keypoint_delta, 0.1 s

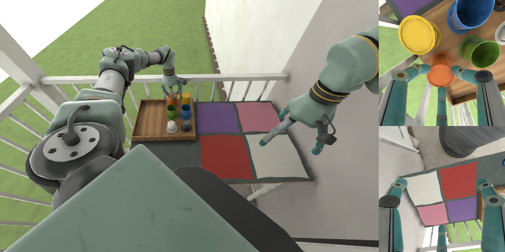R 293 361 240, 0 100 0, -75 0 66, 142, tips 0 -82 147, 71 41 147, -71 41 147. L -105 577 674, 1 100 1, 9 1 -100, 49, tips 0 30 146, 30 -18 146, -29 -17 146. Base. Head 41 53. Camera 702, 0 80 60, 100 0 0

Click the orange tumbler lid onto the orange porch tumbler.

R500500501 L500506500499500514502500484t500477490i470518485m529517485 B500500500 E499500
